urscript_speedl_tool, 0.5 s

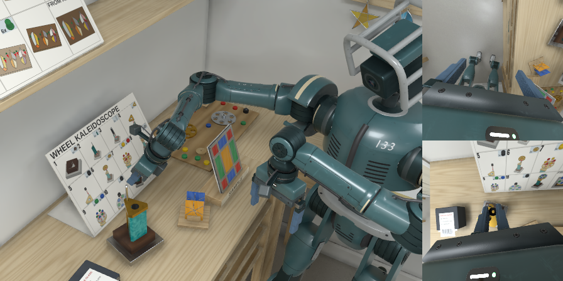R -163 900 1019, -50 85 17, 31 0 95, 16. L 198 806 809, 0 100 0, -69 0 72, 110. Base. Camera 1145, 4 60 80, 100 -6 0

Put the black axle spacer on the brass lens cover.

speedl(in_tool([0.016, -0.021, 0.030, 0.00, 0.00, 0.00]), a=5) # right
rq_move(255) # right
speedl(in_tool([0.000, 0.000, 0.000, 0.00, 0.00, 0.00]), a=5) # left
rq_move(0) # left
set_base([0.000, 0.000, 0.000])
